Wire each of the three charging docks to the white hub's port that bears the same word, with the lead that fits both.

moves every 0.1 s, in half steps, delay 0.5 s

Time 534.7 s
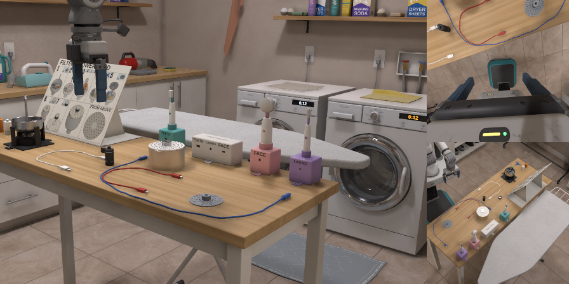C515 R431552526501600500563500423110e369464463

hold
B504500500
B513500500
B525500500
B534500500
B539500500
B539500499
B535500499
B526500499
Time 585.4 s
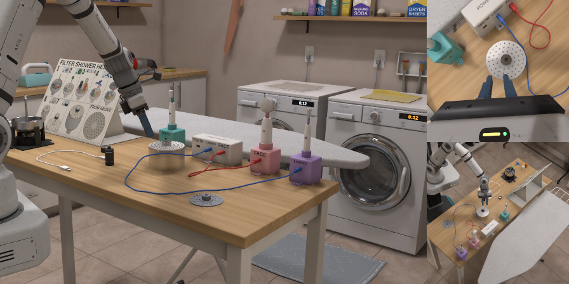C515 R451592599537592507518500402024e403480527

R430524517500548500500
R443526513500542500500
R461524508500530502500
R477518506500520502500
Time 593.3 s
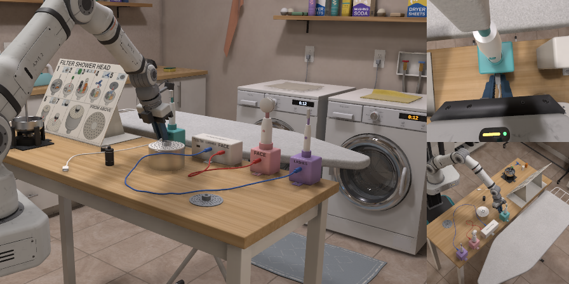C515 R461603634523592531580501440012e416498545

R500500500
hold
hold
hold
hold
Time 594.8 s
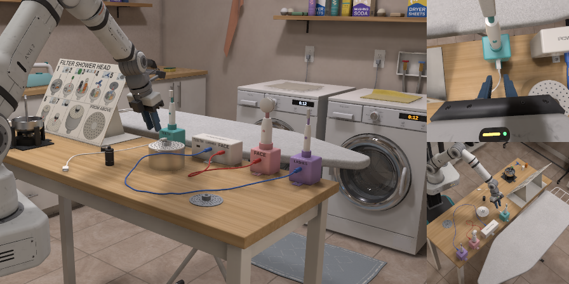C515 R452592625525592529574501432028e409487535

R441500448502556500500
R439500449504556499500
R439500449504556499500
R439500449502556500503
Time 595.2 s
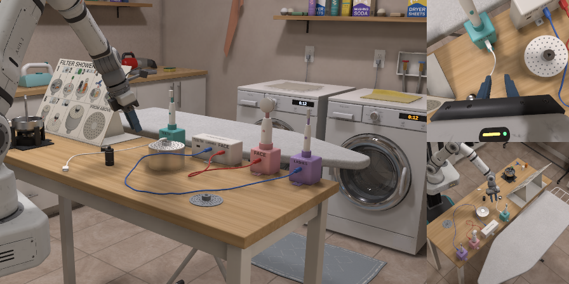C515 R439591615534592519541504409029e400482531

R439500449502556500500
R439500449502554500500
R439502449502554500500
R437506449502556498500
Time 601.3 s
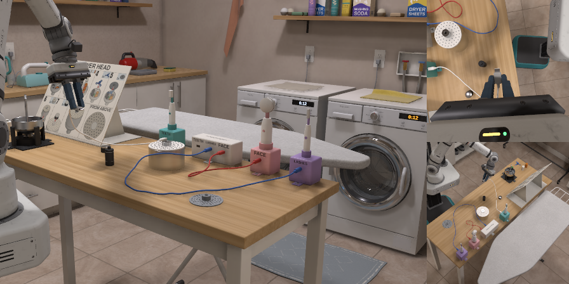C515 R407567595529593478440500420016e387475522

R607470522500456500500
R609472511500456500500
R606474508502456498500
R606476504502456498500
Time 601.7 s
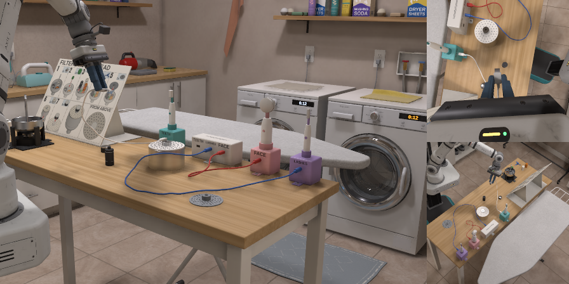C515 R424557609535593488469500405016e392478527

R608480503500456500500
R608498503500456500500
R601520500502456500500
R585550497502456498500
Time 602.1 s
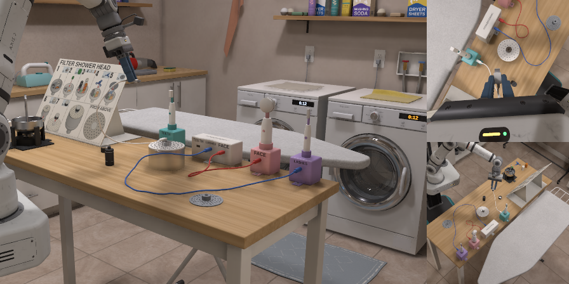C515 R447551612537593500501500400016e400478524

R566576494502454498500
R543596493500454500500
R527604494500456500500
R519608493502456500500
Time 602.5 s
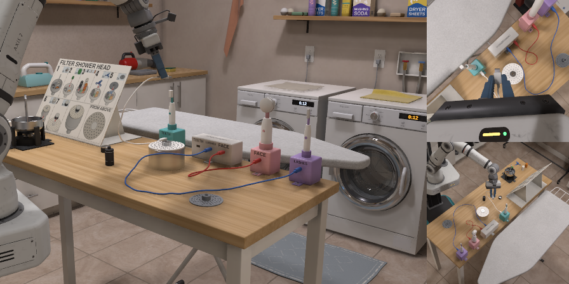C515 R468550612536593511530500405016e407478523

R517606491502458500500
R519602491500472500500
R515596492500486500500
R509576495500494498500
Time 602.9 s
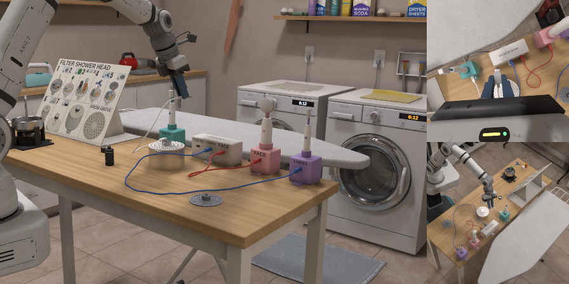C515 R481570611530592524563500422016e417482524

R506552497
R504536499
R502532502
R502522502
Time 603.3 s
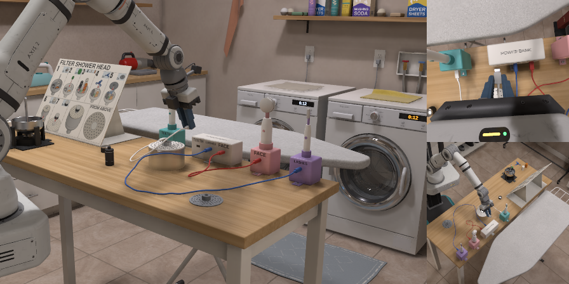C515 R485593609524592530578500438016e424488528

R500512500
R498504500
hold
R500500500
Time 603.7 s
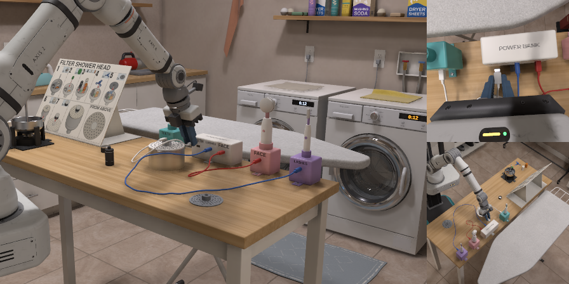C515 R486601609524592530579499439016e427491531

hold
hold
hold
hold
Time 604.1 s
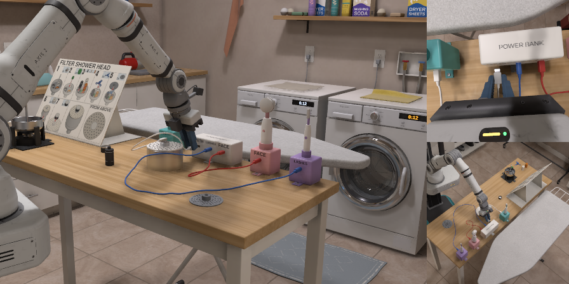C515 R486604609524592530579499439016e428493532

hold
hold
R503498506498498502500
R505498509
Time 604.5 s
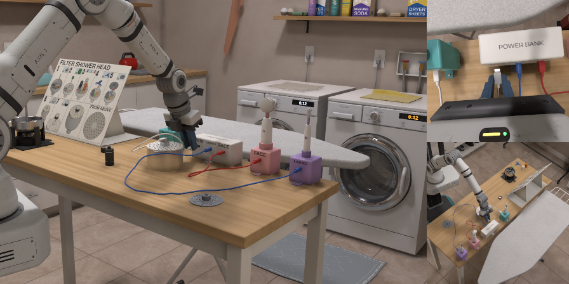C515 R486604609524592530579499439016e428493532

R508498511498498502500
R508500511
R510500513
R512500514
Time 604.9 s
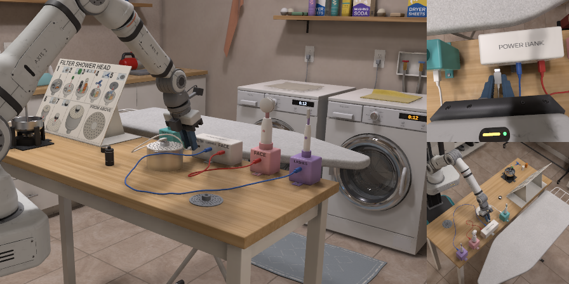C515 R487604610524592530579499439016e428493532

R515500518
R515500520
hold
hold
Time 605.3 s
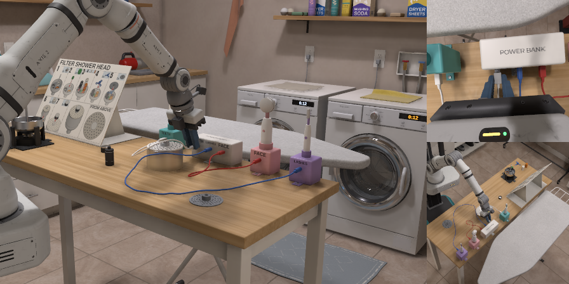C515 R488603612522593529580500440016e429495534

R508500511
R505500507
R503500504
R500500498
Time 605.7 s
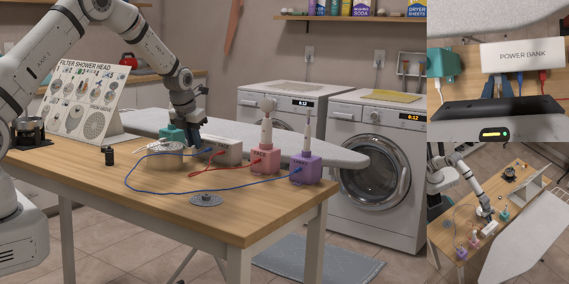C515 R489603613521594528580500440016e430497535

R498498498
hold
hold
R500498500500500500513
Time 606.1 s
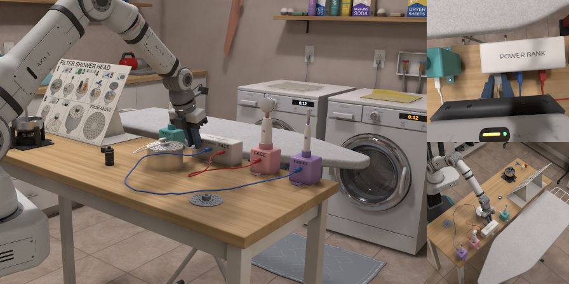C515 R489604613522593528580500440016e430497535

hold
hold
R500500500
hold
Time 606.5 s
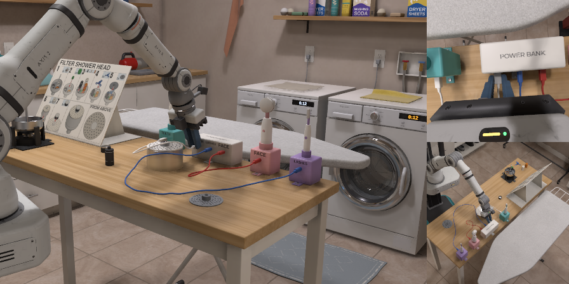C515 R489604613523593529580500440016e430496534

hold
R495486495
R490470487
R485456484
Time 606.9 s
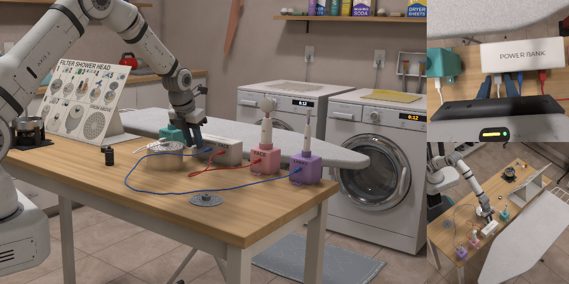C515 R489603613523593529580500440029e430496534

R484446486500500500505
R486426490500502500500
R491408493500502500517
R495398495
R498400498500500500513
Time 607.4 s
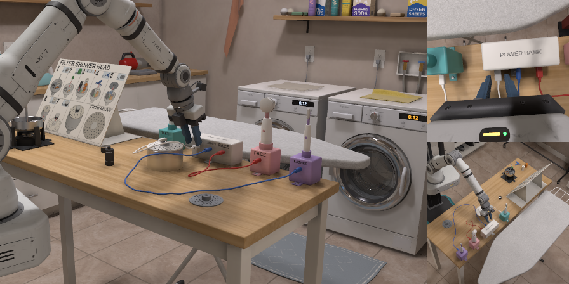C515 R487598611523593530580500440029e427492531

R498412500
R500426500500500502503
R500448500
R500466500
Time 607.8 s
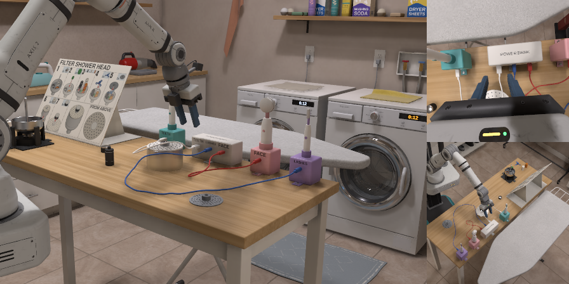C515 R485579609523593530579500439047e422484524

R500480500
R500488500
hold
hold
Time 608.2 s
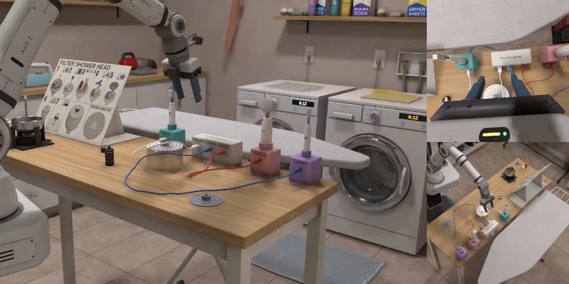C515 R485563609523593530579500439059e419481520

hold
hold
hold
hold
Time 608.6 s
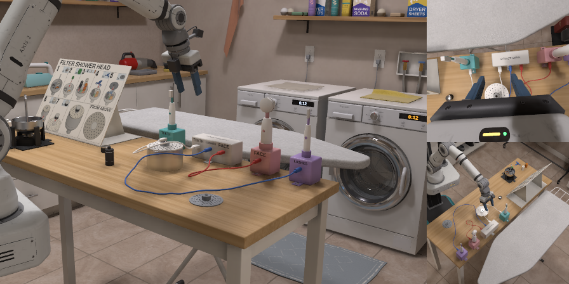C515 R485560609522593530579501439059e418480519

hold
hold
hold
hold
